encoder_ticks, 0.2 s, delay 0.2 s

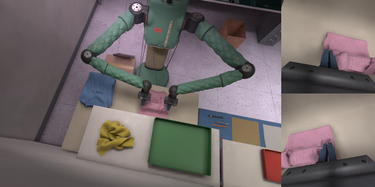R joints 83 36 -102 116 -133 76 90, 736 -54 153, 48 0 -88, -1 -100 0, 5. L joints 98 45 -121 120 49 -61 -90, 737 173 154, 48 0 -88, -1 -100 0, 4. Torso joints 732. Camera 1159 -45 1434, -38 -3 -93, -18 98 4
2987,2459,886,3372,535,2909,3067,5,3159,2556,672,3409,2606,1350,1024,4,732

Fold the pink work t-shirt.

2969,2472,867,3449,512,2943,3124,1,3139,2579,662,3488,2568,1314,1079,0,732
